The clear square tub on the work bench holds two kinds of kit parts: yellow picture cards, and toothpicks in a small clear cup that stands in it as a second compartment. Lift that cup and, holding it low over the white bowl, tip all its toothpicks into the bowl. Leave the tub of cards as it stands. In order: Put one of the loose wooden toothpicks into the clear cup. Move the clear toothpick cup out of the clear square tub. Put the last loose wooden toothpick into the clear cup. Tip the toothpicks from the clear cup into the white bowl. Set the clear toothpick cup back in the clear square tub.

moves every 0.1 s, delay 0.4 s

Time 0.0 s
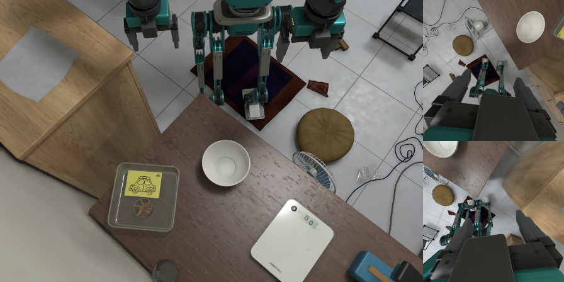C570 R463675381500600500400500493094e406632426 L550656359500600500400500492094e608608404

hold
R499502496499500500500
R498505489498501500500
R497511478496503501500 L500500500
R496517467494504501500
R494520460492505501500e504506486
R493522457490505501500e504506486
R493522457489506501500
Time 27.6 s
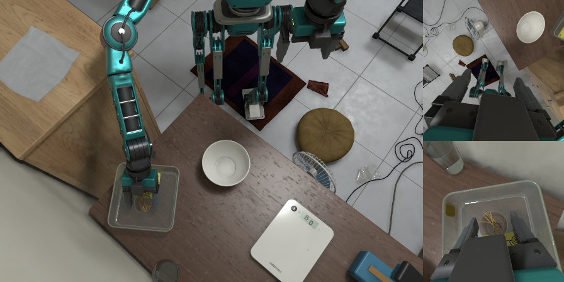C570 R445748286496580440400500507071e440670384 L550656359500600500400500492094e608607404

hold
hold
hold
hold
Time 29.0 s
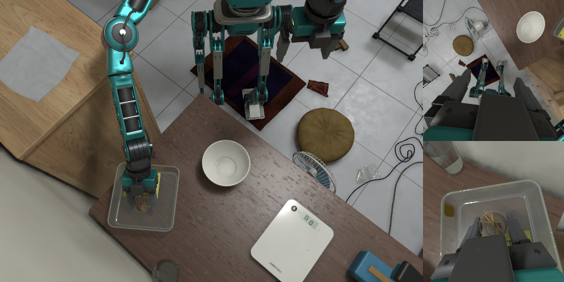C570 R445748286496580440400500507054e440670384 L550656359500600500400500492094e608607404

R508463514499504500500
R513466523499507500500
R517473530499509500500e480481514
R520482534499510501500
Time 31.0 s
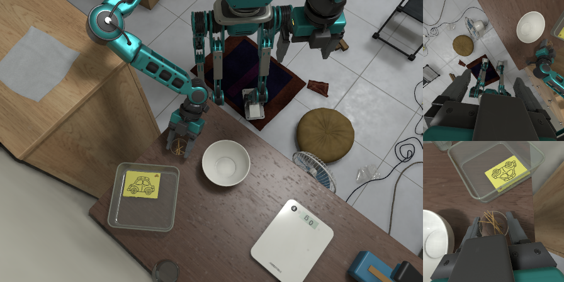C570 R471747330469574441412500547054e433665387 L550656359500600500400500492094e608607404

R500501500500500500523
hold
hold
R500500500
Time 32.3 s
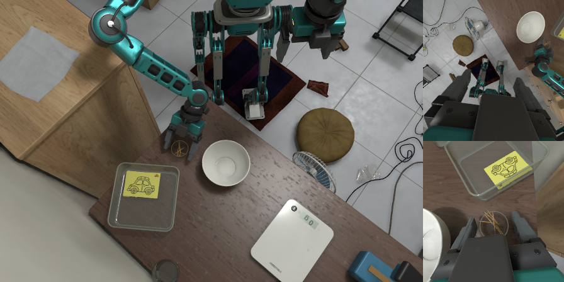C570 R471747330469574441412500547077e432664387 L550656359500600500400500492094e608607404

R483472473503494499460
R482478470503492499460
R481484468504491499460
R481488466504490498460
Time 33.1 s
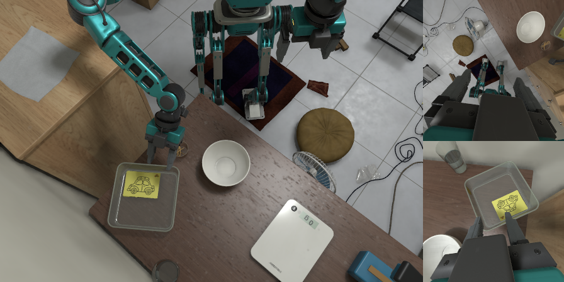C570 R458724310481579442405500531040e425650393 L550656359500600500400500492094e608607404

R496501484502496500500
R499501490501498500500
R499501495
hold
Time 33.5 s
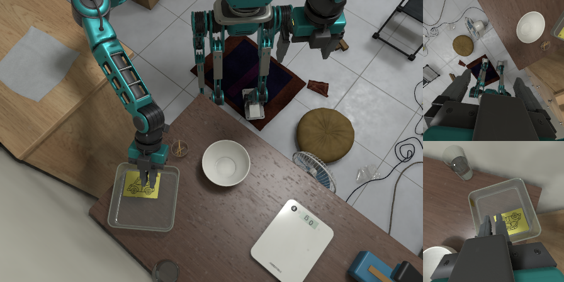C570 R452723296490583444402500519004e429652390 L550656359500600500400500492094e608607404

hold
hold
R500504500e500502500 L500504500e500504500
R500511500e500509500 L500512500e500511500
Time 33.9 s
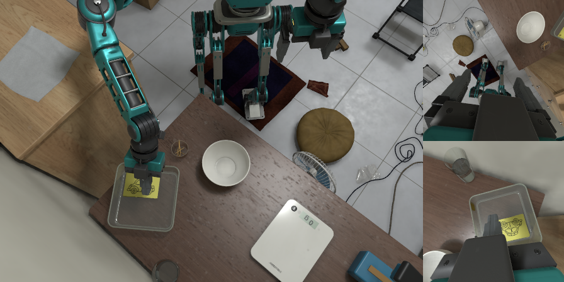C570 R452723294491583445401500517000e430653388 L550656359500600500400500492094e608607404

R500519500e500517500 L500519500e500518500
R500525500e500522500 L500524500e501522499
R500525500e500523500 L500525500e501522499
R500522500e500521500 L500523500e501521499
R500519500e500519500 L500520500e500520500
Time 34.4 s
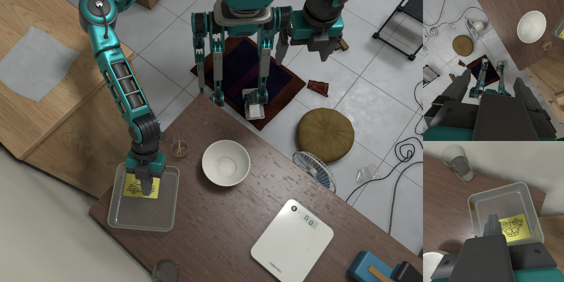C570 R452729294491583445401500517000e431657388 L550663359500600500400500492094e608612404

R500519500e500520500 L500519500e500520500
R500519500e500520500 L500518500e499519500
R499519500e500519500 L500518500e500519500
R500517500e500518500 L500517500e499518501
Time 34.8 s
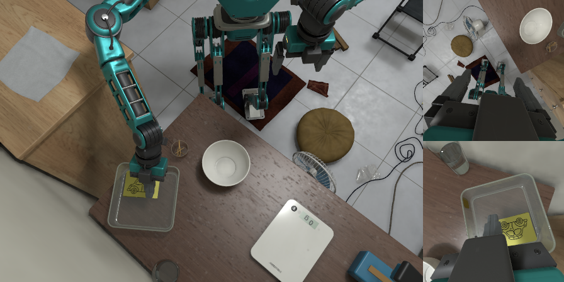C570 R452738294491583445401500517000e431667388 L550672359500600500400500492094e609621403

R500512500e499516501 L500512500e498517501
L500505500
hold
hold
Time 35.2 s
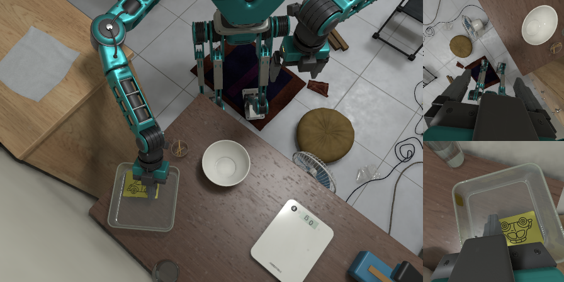C570 R452747294491583445401500517000e431675388 L550680359500600500400500492094e609630404

hold
hold
R500503500
R500506500
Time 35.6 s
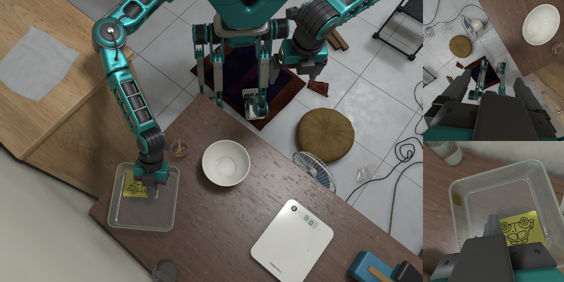C570 R452747294491583445401500517000e430677388 L550681359500600500400500493094e608632404

R500508499
R500508499
R501505500
R500503500500499501500
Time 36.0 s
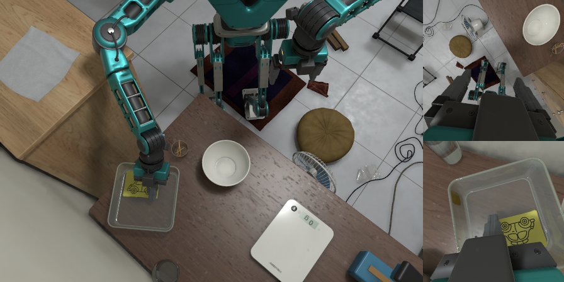C570 R452749294491583445401500517000e431678388 L550681359500600500400500492094e608632404

R500502500
R500501500500500500500
hold
hold
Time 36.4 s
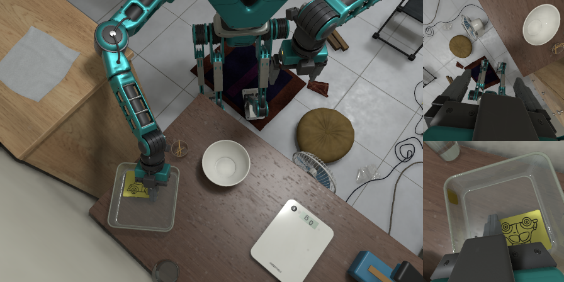C570 R452751294491583445401500517000e431679387 L550681359500600500400500492094e608632404

hold
hold
R500501499500501500500
R500501497
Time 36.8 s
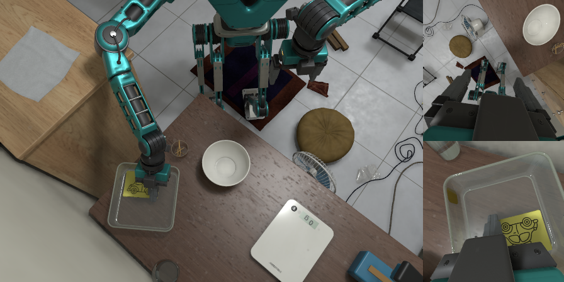C570 R452752294491583445401500517000e431679387 L550681359500600500400500492094e608632404

R500500495
R499499491
R499498488
R499498486
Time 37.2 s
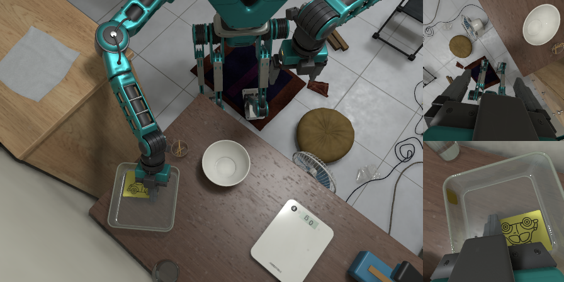C570 R452752293490583445402500517000e432679387 L550681359500600500400500492094e608632404

R499497486
R499496486
R499496486
R499497486
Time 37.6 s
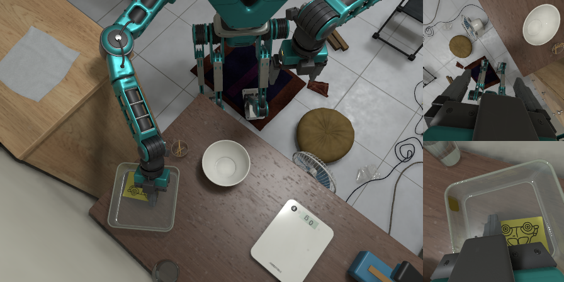C570 R452751288490583445402500517000e436681384 L550681359500600500400500492094e608632404

R499497488499500500500
R499497491
R500498494
R500500497500500500500
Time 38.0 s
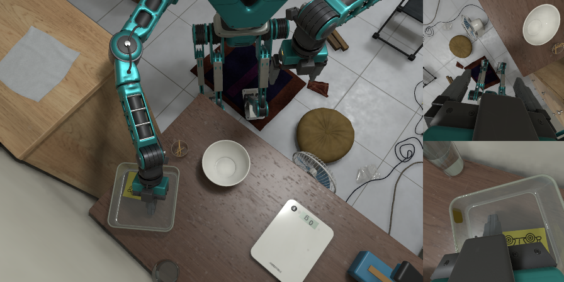C570 R451749281490583445402500517000e442684381 L550681359500600500400500492094e608632404

R500500499
hold
hold
R499499504500500500512
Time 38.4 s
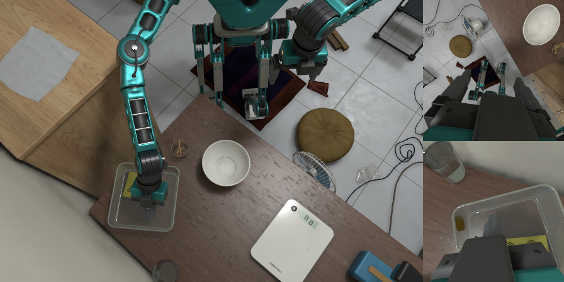C570 R451749279490583445402500517000e445685380 L550681359500600500400500492094e608632404

R498498509500501500500
R497499513
R496500516500502500500
R495502517
R496504516500502500500
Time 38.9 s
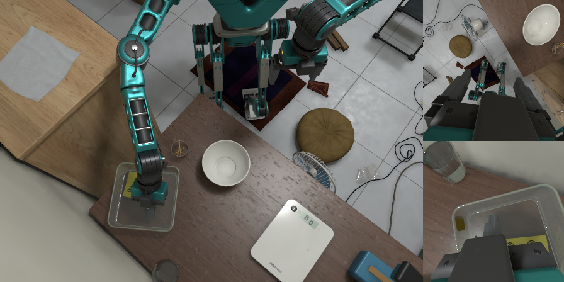C570 R450748280490583445402500518002e442683381 L550681359500600500400500492094e608632404

R497504511
R498504506501501500500
R500503502
hold
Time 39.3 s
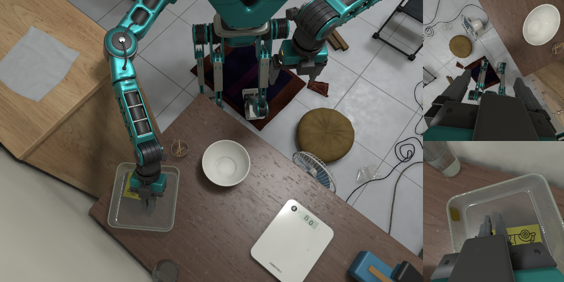C570 R449749287489582445402500520012e435680385 L550681359500600500400500492094e608632404

hold
hold
R500501500500501500500
R500502499
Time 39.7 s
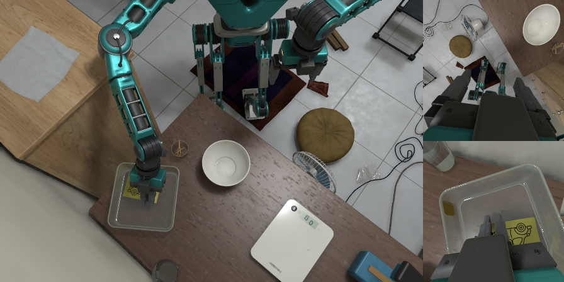C570 R448750290488583445402500521012e434680386 L550681359500600500400500492094e608632404

R500503499
R501503500
hold
R500502500
R500503500
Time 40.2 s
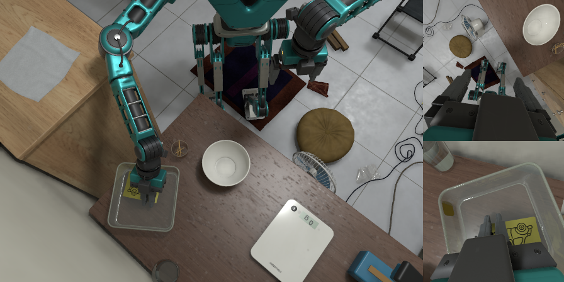C570 R448751289487583445403500522012e434681385 L550681359500600500400500492094e608632404

R500503500
hold
hold
R500503500
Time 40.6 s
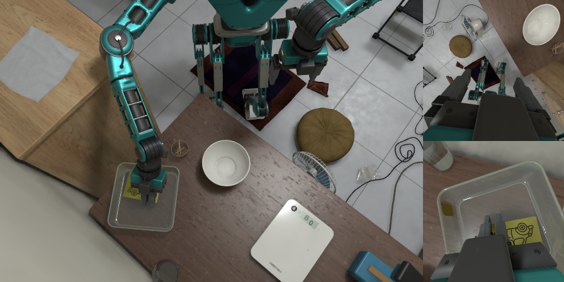C570 R448752289487583445403500522012e435681385 L550681359500600500400500492094e608632404

R500503499
R500502497500499499500
R499502495
R499502494500499500500
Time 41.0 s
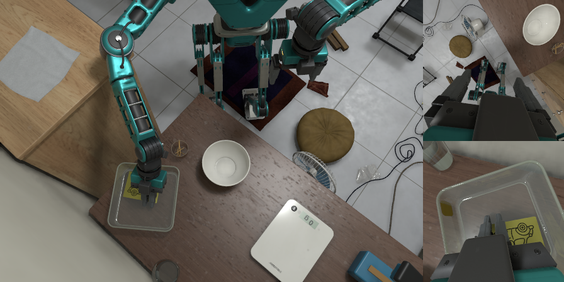C570 R448752289487583445403500522012e435681385 L550681359500600500400500492094e608632404

R499502494
R499502494500499500500
R499502494500498500500
R499502494
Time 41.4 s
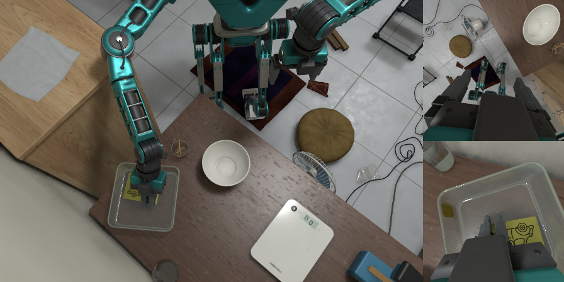C570 R448752288489583445402501521012e436682385 L550681359500600500400500492094e608632404

R499502494500499500500
R499502494
R500502494501499500500
R500503494501499500500
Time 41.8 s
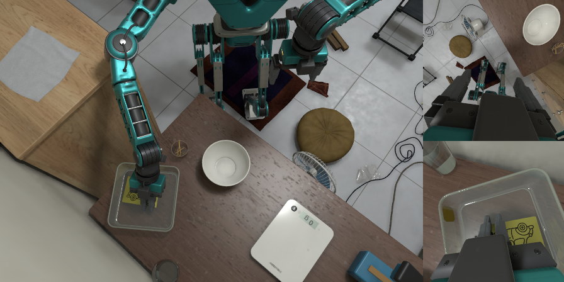C570 R448752285490583445402501519012e438683383 L550681359500600500400500492094e608632404

R499502494500499500500
R499502494500498500500
R499502494
R500501494500499500500
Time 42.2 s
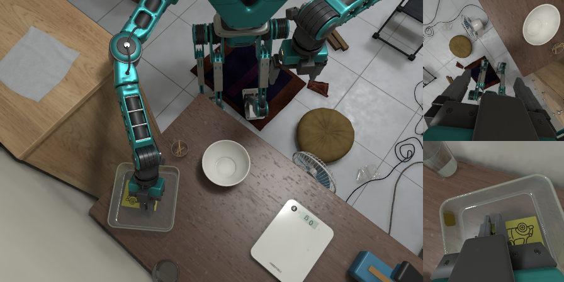C570 R448752282490583445402501518012e441685382 L550681359500600500400500492094e608632404

R499501494500499500500
R499501493500499500500
R500501494500499500500
R500501496
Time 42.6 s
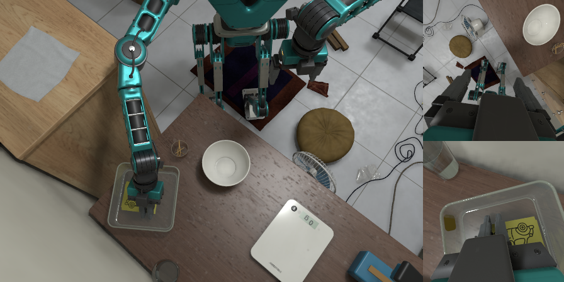C570 R448752280492583445401501516012e444687381 L550681359500600500400500492094e608632404

R500501497500499500500
hold
hold
hold
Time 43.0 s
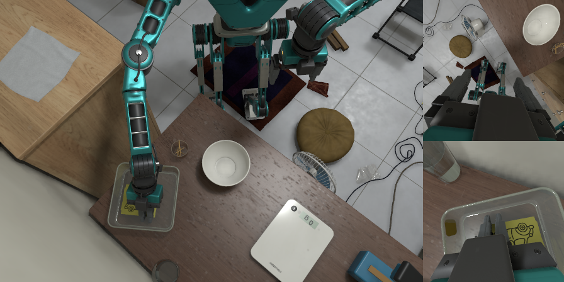C570 R448752277493583445401501514012e448689379 L550681359500600500400500492094e608632404

R500500500
R499498500500500500510
R498494502
R497491504
R494491508502501500500
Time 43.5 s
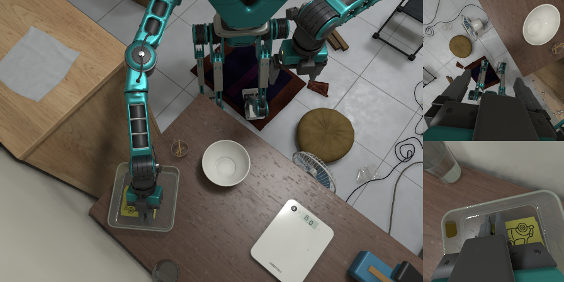C570 R447752277493583445401500513012e449690379 L550681359500600500400500492094e608632404

R492492513503501500500
R490492517504500499500
R488494520505500499500
R487496521505501499500
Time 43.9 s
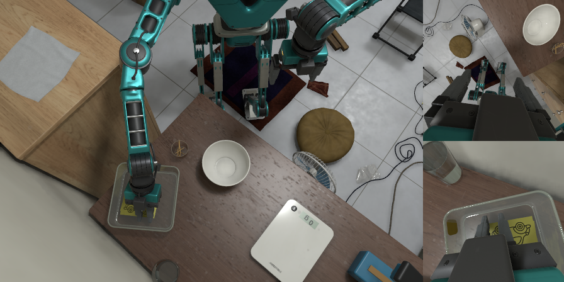C570 R446749279492584446401500514022e445687380 L550681359500600500400500492094e608632404

R487498521505501499500
R487501522506501499500
R487503521506501500500
R488505519506500500500
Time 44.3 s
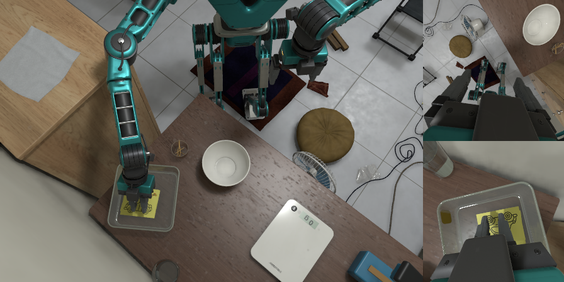C570 R441746287493587451401500515022e435682385 L550681359500600500400500492094e608632404

R491507516506500499500
R495508509504501499500
R497507504
R499504501501500500500
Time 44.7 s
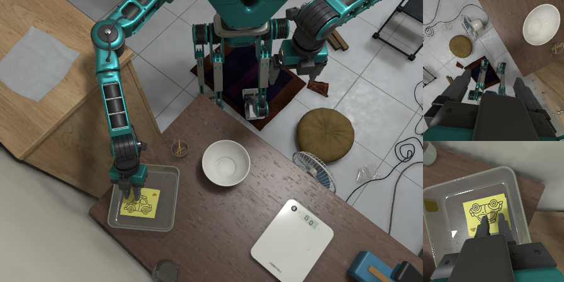C570 R435747297493591459401500516022e428680390 L550681359500600500400500492094e608632404

hold
R501499500
hold
R500500500
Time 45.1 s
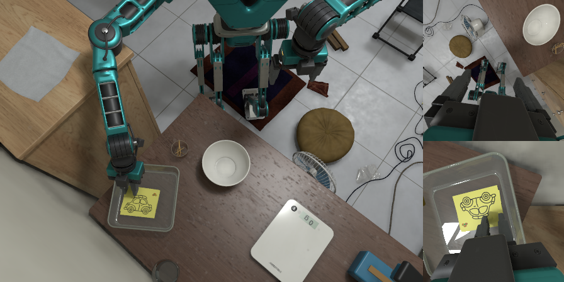C570 R434750299494593463401500517022e427681391 L550681359500600500400500492094e608632404

R500502500
R500504500
R500505500
R501506501
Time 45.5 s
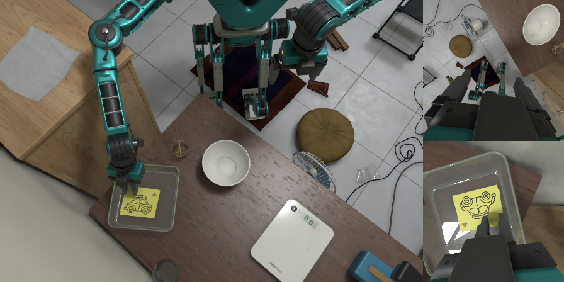C570 R434750299494593463401500517022e427681390 L550681359500600500400500492094e608632404

R501505501
R500504501
R500502501500502500500
R502502501501503500500
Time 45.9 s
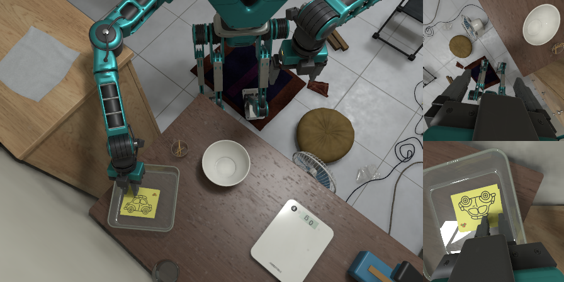C570 R434752299494593463401500517022e427682390 L550681359500600500400500492094e608632404

R504502502501506500500
R506502503501509500500
R507502503501512500500e505494496
R508502503500514500500
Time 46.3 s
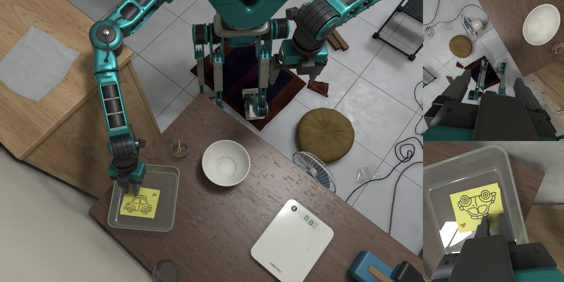C570 R435753300493593463402500519022e428682390 L550681359500600500400500492094e608632404

R509502504501514500500
R509502504501514500500
R509502503501514499500
R508502504501515499500
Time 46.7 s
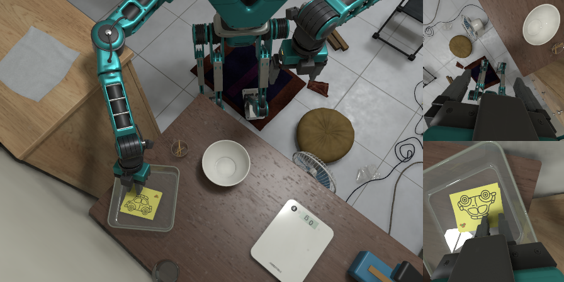C570 R438753301487593465407500536022e429680389 L550681359500600500400500493094e608632404

R508502504501515500500
R508502503501514500500
R507502503501515499500
R507502503501515499500
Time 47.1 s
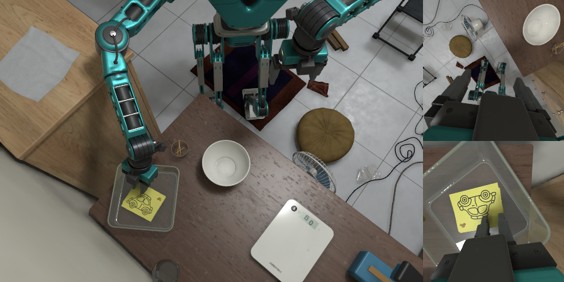C570 R441753302480593470417500555022e433679387 L550681359500600500400500492094e608632404

R507502503501515499500
R507502503500516500500
R506502503500516500500
R506502503501515499500
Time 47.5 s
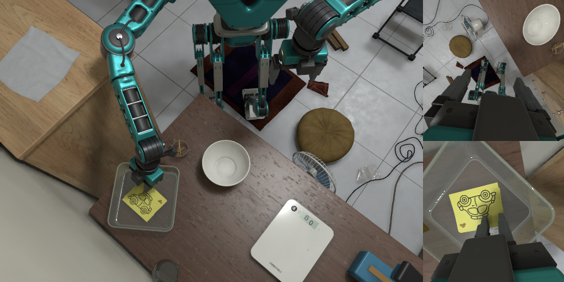C570 R444753304475594476431500572022e437679384 L550681359500600500400500492094e608632404

R506502503501515499500
R505502503501516499500
R505502503500516499500
R504502503500516499500
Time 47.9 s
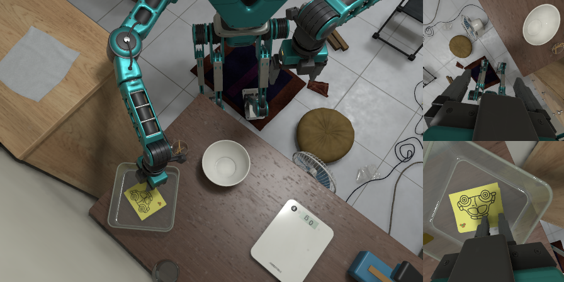C570 R447753305471594483450500587022e442679381 L550681359500600500400500492094e608632404

R504502503501515499500
R503502502501515499500
R502502502500516499500
R502502502500516500500
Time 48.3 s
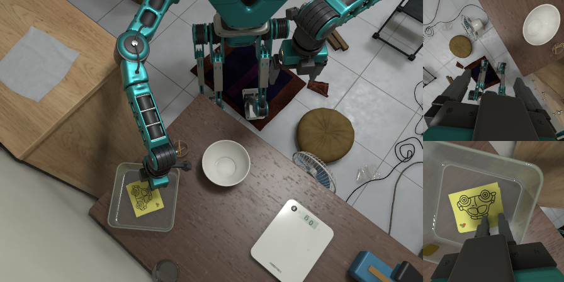C570 R449753306469594490472501596022e446681379 L550681359500600500400500492094e608632404

R502502502500514500500
R501502502500512499500
R500502501500508499500
R500502501500505500500
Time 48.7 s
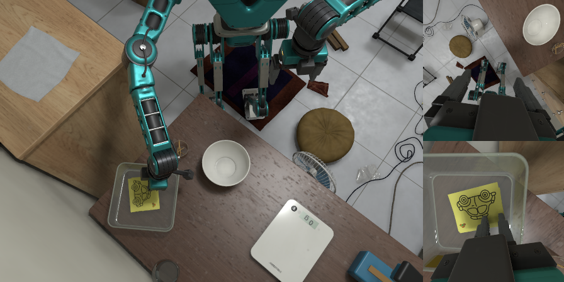C570 R450753307468595498496500600022e452683378 L550681359500600500400500492094e608632404

hold
hold
R500497500
R499491500500502499512
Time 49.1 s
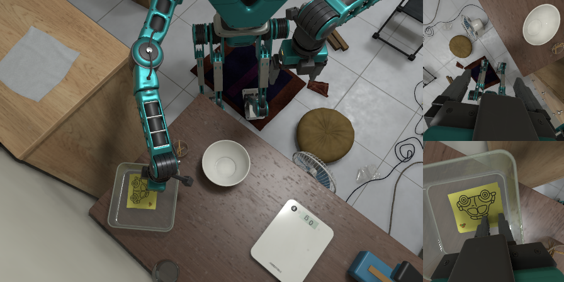C570 R450753307469595502509501600022e454684377 L550681359500600500400500492094e608632404

R498488500498509498500
R498488500495516498513
R497491500494520497500
R497493500493522496500
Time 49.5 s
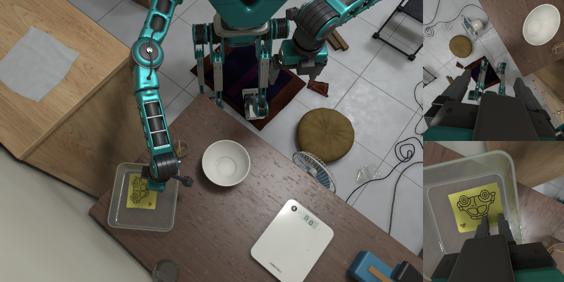C570 R450751308469595503511501599026e454683377 L550682359500600500400500492094e608632404

R497495500493523496500
R497496500494523496500
R497497500495523496500
R497497500495523496504
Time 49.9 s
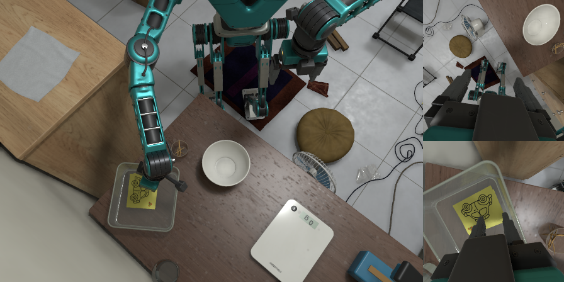C570 R448747308474597502539508592039e451680378 L550681359500600500400500492094e608632404

R496498500495523496500
R496499500496523495516
R497500500496523495500
R497500500497523496523
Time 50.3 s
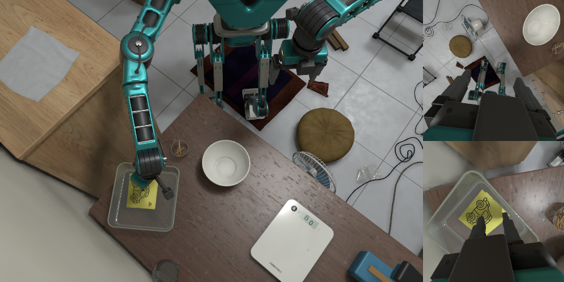C570 R447745308481598502569512571039e448680379 L550681359500600500400500492094e608632404

R496500500497523496500
R497501500498524495531
R496502500498524495500
R496503500498522495500
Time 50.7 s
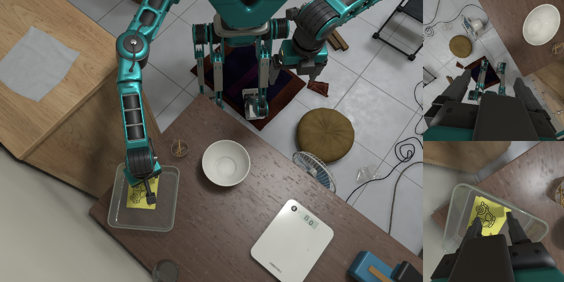C570 R445745308489599501591510541063e446680380 L550681359500600500400500492094e608632404

R496505501499520495500
R496507501500517495500
R496510500500509497500
R496511500
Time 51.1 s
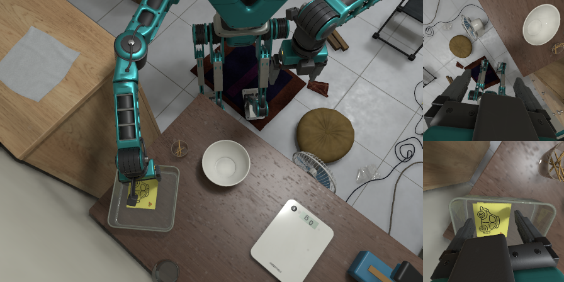C570 R444746308497600501600503506094e444681380 L550681359500600500400500492094e608632404

R498508500500500500500
R500505500
hold
hold
